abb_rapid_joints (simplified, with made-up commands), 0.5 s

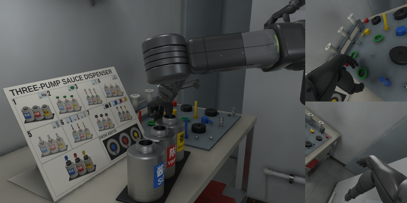R joints -55 145 54 47 138 -66 -31, 630 -316 369, 0 0 -100, 83 56 0, 96, tips 15 -12 123, 21 106 124, 4 106 125, -13 107 122, -28 104 102. L joints 62 83 -83 114 49 -43 49, 423 393 50, 0 0 -100, -100 -1 0, 57, tips 15 -11 124, 24 -83 126, 6 -83 125, -10 -40 66, -21 -39 59. Torso joints 328. Base. Camera -482 796 421, 89 -36 -27, -37 -93 0
T_ROB_R: MoveAbsJ [-55.2,144.8,54.1,47.3,137.9,-65.6,-31.3], v10, fine, tool0;
T_ROB_R: g_MoveTo 96.0;
T_ROB_R: Set_thumb [14.9,-12.1,123.1];
T_ROB_R: Set_index [21.1,105.7,124.2];
T_ROB_R: Set_middle [4.0,106.3,125.3];
T_ROB_R: Set_ring [-12.5,106.7,121.6];
T_ROB_R: Set_little [-28.2,104.4,102.2];
T_ROB_L: MoveAbsJ [62.5,83.4,-83.1,114.5,49.3,-43.4,49.3], v10, fine, tool0;
T_ROB_L: g_MoveTo 56.8;
T_ROB_L: Set_thumb [15.3,-10.8,124.1];
T_ROB_L: Set_index [23.7,-82.5,125.5];
T_ROB_L: Set_middle [6.3,-82.7,125.1];
T_ROB_L: Set_ring [-9.9,-40.2,66.2];
T_ROB_L: Set_little [-20.9,-38.7,59.4];
Set_torso [328.1];
Set_base [0.0,0.0,0.0];

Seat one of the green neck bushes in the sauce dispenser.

T_ROB_R: MoveAbsJ [-55.2,144.7,54.1,47.4,137.9,-65.5,-31.3], v10, fine, tool0;
T_ROB_R: Set_thumb [14.9,-12.0,123.1];
T_ROB_L: MoveAbsJ [59.7,80.2,-84.0,112.1,43.7,-41.9,53.3], v60, fine, tool0;
T_ROB_L: g_MoveTo 57.3;
T_ROB_L: Set_thumb [15.4,-10.3,124.3];
T_ROB_L: Set_index [23.7,-82.7,125.6];
T_ROB_L: Set_middle [6.2,-83.4,125.2];
T_ROB_L: Set_ring [-10.1,-40.2,65.7];
T_ROB_L: Set_little [-21.0,-39.1,59.1];
